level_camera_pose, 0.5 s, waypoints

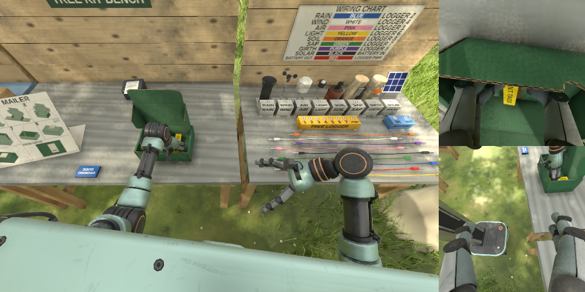R 135 511 199, -74 67 3, 4 1 100, 126, tips 0 -74 146, 12 74 146, -12 73 147. L -217 724 464, 5 95 30, -100 6 -3, 24, tips 0 21 145, 12 -22 147, -12 -18 146. Base. Head 7 56. Camera 761, 0 83 56, 100 0 0
R534628300426567503504501600126t500500500i500500500m500500500 L446681366505595530400506497024t500500500i500500500m500500500 B500500500 E500500

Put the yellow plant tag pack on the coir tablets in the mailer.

L446681366505595530400506497039t500506500i500495500m500491501 E499500
